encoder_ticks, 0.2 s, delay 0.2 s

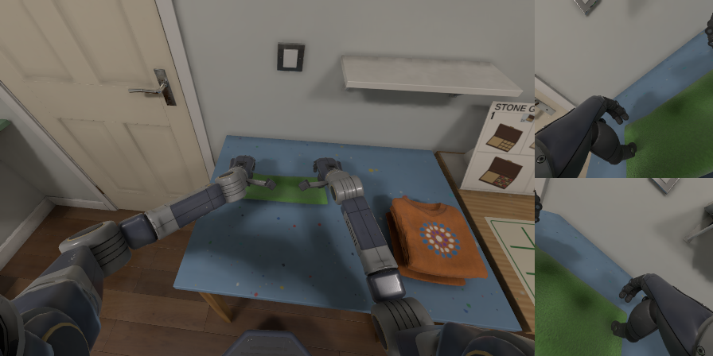R joints 17 24 -30 74 1 -39 13, 647 -161 834, 34 2 -94, 94 6 34, 43, tips 15 18 124, 23 76 125, 6 76 125, -10 40 66, -21 39 60. L joints 28 50 -88 72 -1 -46 69, 645 87 837, 34 -1 -94, -94 5 -34, 43, tips 15 -18 124, 24 -76 125, 6 -76 125, -10 -40 66, -22 -39 59. Torso joints 604. Base. Camera 110 3 1461, 64 2 -77, 4 -100 0
2247,2326,1701,2892,2061,1599,2198,43,15,18,124,23,76,125,6,76,125,-10,40,66,-21,39,60,2369,2620,1051,2867,2033,1521,2835,43,15,-18,124,24,-76,125,6,-76,125,-10,-40,66,-22,-39,59,604,0,0,2048

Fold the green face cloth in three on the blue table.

2244,2346,1708,2943,2074,1483,2198,29,16,29,124,23,69,125,6,68,124,-10,40,66,-21,39,59,2381,2661,1060,2914,2153,1467,2763,30,15,-28,123,24,-69,125,6,-69,124,-10,-40,66,-21,-39,59,604,0,0,2048
